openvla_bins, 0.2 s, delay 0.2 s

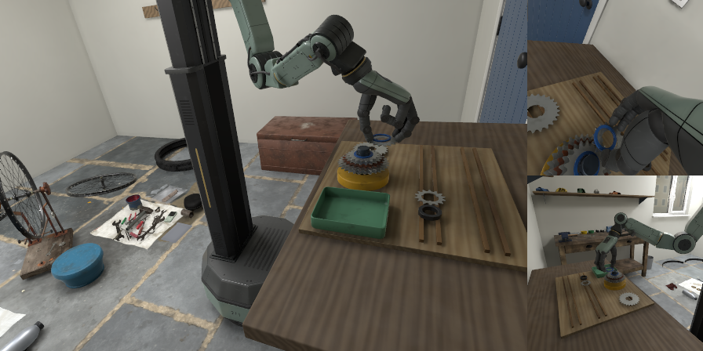R 289 -100 761, 12 87 49, 99 -6 -12, 46, tips 20 25 148, 31 89 149, 8 90 150, -14 51 68. Base. Camera 1298, -12 -87 -48

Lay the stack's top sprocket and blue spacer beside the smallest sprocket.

156 141 122 129 133 131 69 128 128 128 128 128 128 128 128 128 128 128 128 128 128 128
